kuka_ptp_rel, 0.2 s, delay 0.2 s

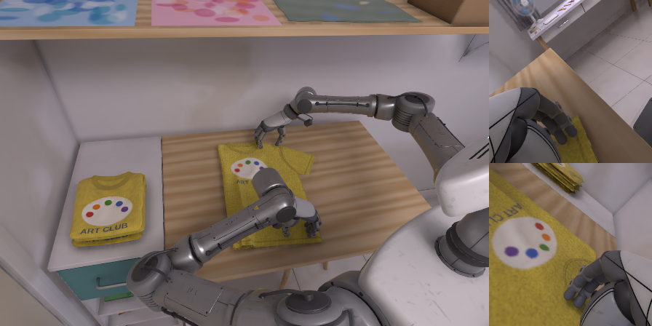R joints 74 55 -76 86 104 -45 -29, 735 -186 808, 4 0 -100, 40 92 2, 52, tips 13 16 134, 25 85 135, 7 85 135, -11 85 131. L joints 48 34 -55 139 78 -77 -12, 352 -25 810, -3 -1 -100, 40 92 -2, 52, tips 13 -17 134, 25 -85 135, 6 -85 135, -11 -85 132. Torso joints 601. Base. Camera 54 412 1557, 59 -42 -69, -52 -85 7

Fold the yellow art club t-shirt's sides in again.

R: PTP_REL {A1 -0.31, A2 -0.36, A3 -0.04, A4 -0.29, A5 -0.24, A6 0.23, A7 -0.08}
R: GRIP(52.5)
R: SET_middle({middle_x 0.2, middle_y 1.0, middle_z -0.1})
L: PTP_REL {A1 -0.40, A2 0.00, A3 -0.36, A4 -0.28, A5 -0.44, A6 0.20, A7 -0.47}
L: GRIP(51.6)
